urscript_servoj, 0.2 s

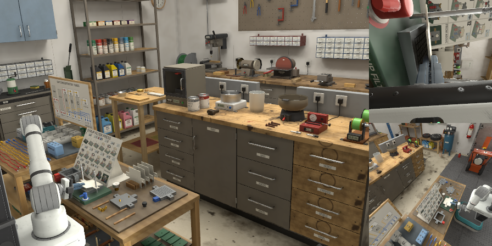R joints -71 48 138 -110 80 95, 385 309 76, 98 1 -20, 20 1 98, 2. Torso joints 418. Base. Camera -426 -1359 954, 68 68 -29, 70 -72 -5
servoj([-1.2377, 0.8320, 2.4007, -1.9264, 1.3999, 1.6507])
rq_move(251)
set_torso([0.418])
set_base([0.000, 0.000, 0.0000])

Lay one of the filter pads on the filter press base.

rq_move(226)
set_base([0.000, 0.000, -0.0001])
